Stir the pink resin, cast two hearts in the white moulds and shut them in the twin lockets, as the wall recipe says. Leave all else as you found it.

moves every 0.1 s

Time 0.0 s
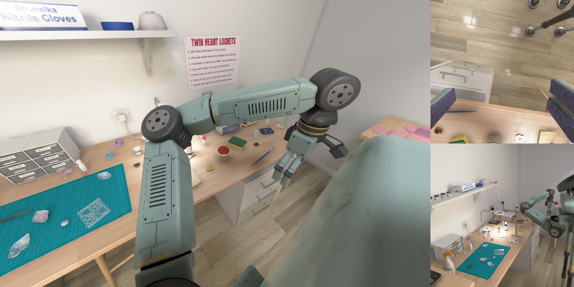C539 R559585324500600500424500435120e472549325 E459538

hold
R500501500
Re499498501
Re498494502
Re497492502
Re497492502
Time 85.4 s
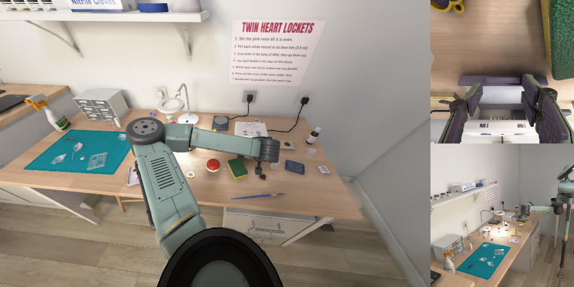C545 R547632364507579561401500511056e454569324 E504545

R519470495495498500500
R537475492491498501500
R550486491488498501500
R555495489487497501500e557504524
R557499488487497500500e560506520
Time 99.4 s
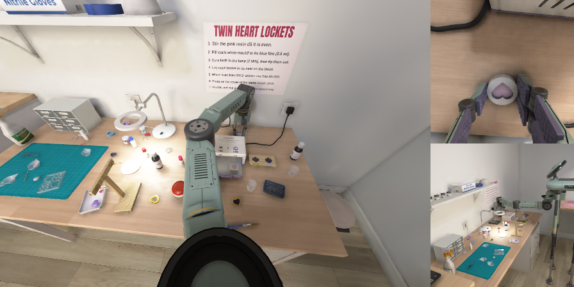C545 R537639413499600500400499502041e489579337 E504545

hold
R499485500
R500469499500501500500
R501456494
R504454487
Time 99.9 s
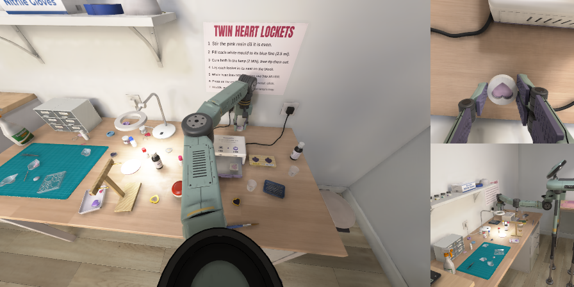C545 R537626411500600500400500503041e488574337 E504545

R507461474500501500500
R509471462
R510486454
R512495449
R513500449498501500500e476505492
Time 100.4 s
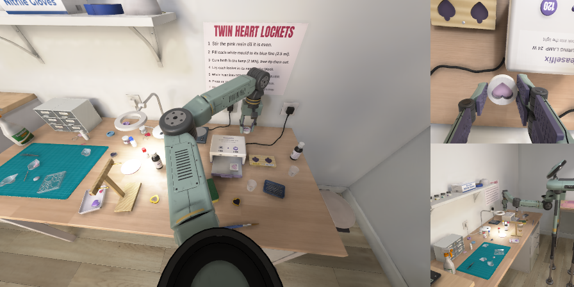C545 R542615390499600501400499504041e474568333 E504545

R513501448e481507494
R513501448499501500500
R513501447
R513501448
R510501448498501499500
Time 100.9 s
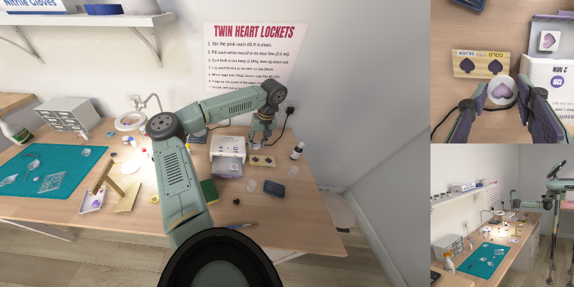C545 R548615362499600502400499506041e466569330 E504545

R501501450
R489500453499501500500e478492488
R472500465499501500500e466484479
R458500481
R450501496498501500500
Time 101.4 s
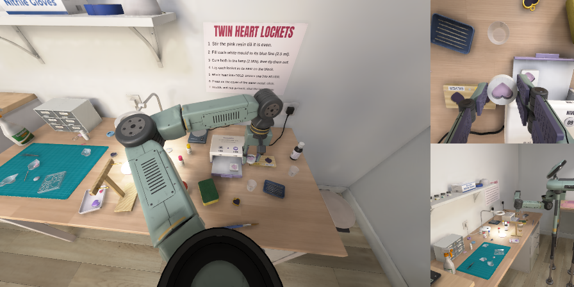C545 R535615345500600501400500507041e452565322 E504545

R448501506
R449501511
R449503512
R456514511500501500500
R464528509
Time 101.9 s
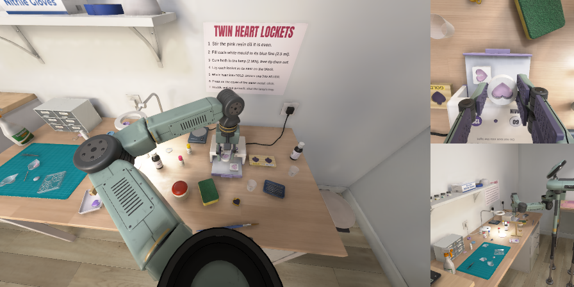C545 R512618350500600500400500509041e434570307 E504545

R479540505
R493544502
R500536500
R500522500
R500509500
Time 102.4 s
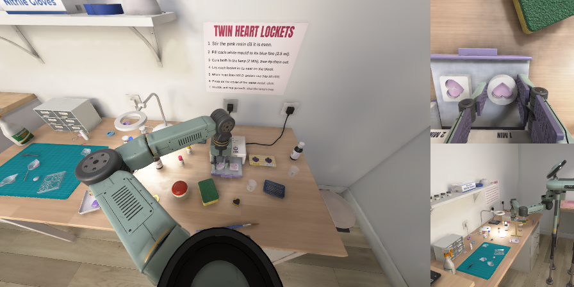C545 R507637351500600500400500509041e430579304 E504545

hold
hold
R500500500500500500511
hold
hold
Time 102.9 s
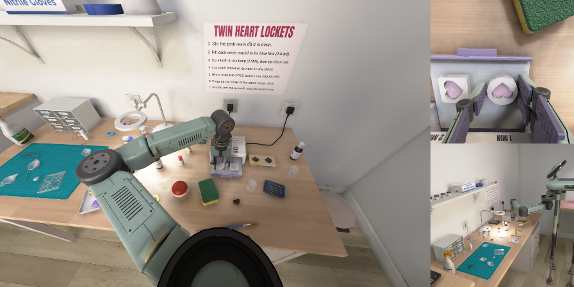C545 R507637351500600500400500509049e430579304 E504545

hold
hold
hold
hold
hold
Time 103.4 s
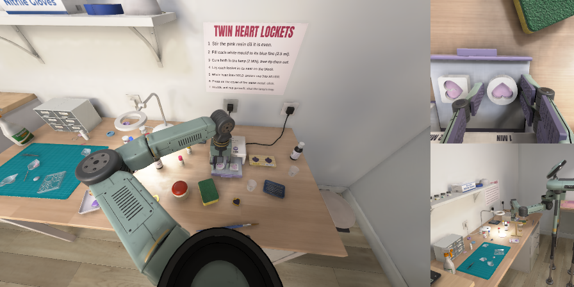C545 R507637351500600500400500509052e430579303 E504545

R501485499
R503472495
R513475479
R523489462500501500500
R529501452
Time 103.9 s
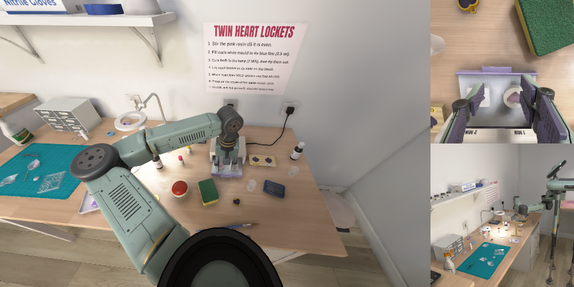C545 R513628340500600500400500510052e431574304 E504545

R529510452e506505508
R521521469e507513509
R512527490
R505520507
R503508516
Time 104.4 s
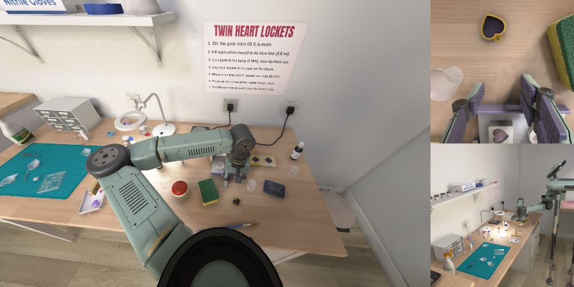C545 R521637332499600500400499510052e434579308 E504545

R502501521
R502500521
R501500520
R501500519
R501500516
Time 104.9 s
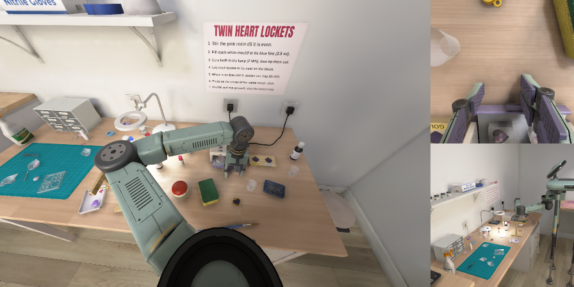C545 R522637342500600500400500510052e437579311 E504545

R501500513
R501500510
R501500508
R501500506
R500500504
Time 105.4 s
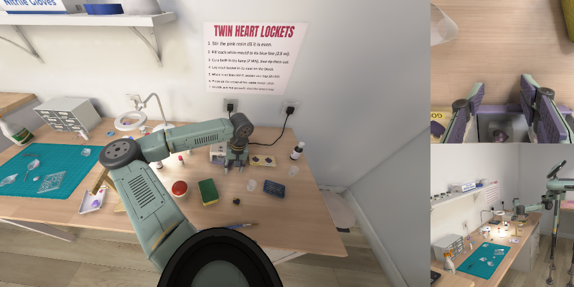C545 R522637347500600500400500510052e439579313 E504545

R500500503
R500500503
hold
R500500502
hold
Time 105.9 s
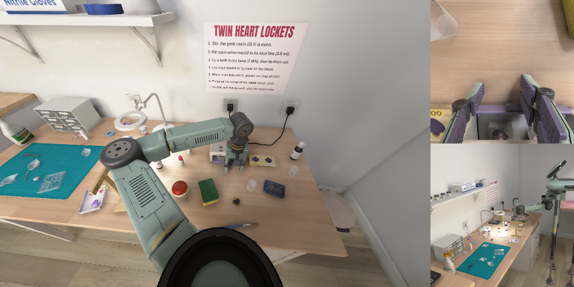C545 R522637348500600500400500510052e439578313 E504545

R500500503
hold
hold
hold
hold
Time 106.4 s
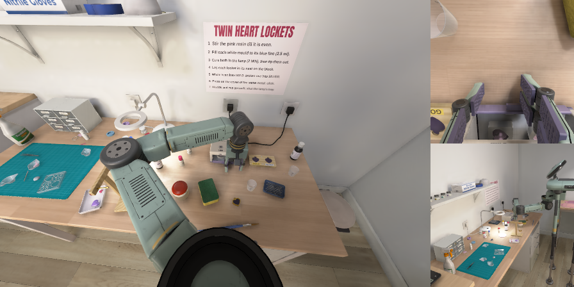C545 R522637348500600500400500510052e439578313 E504545

hold
R500499494501500500460
R499495489501500500460
R499481490502500499460
R499467496504500497460
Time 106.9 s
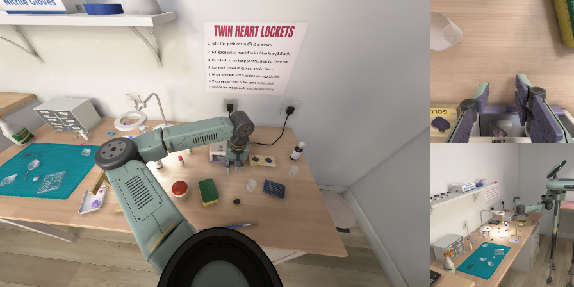C545 R522632345501600503400501509033e438577312 E504545

R500455502508500496462
R502452509511499495500e493484491
R505462525515498493500
R507478541519498491500
R508489550521498490500
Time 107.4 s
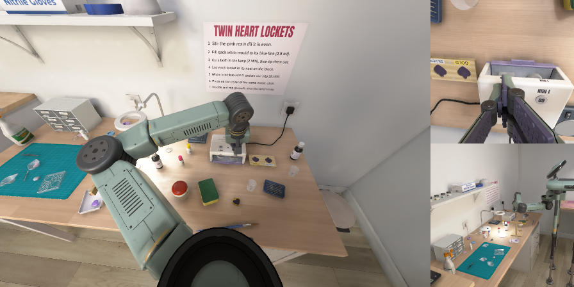C545 R524613357513595528401511508000e434571308 E504545

R509494548521498491500
R507506533515499494500
R503517516508500497500
R501514506
hold
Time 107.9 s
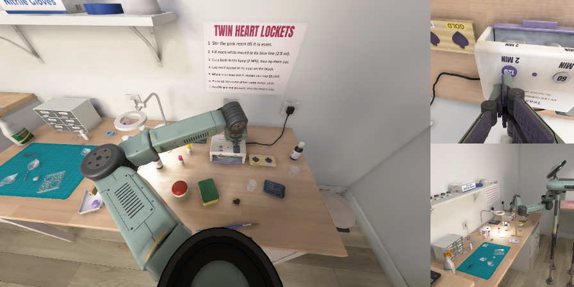C545 R527617369519587545402517510000e433577306 E504545

R500501500
hold
hold
hold
hold
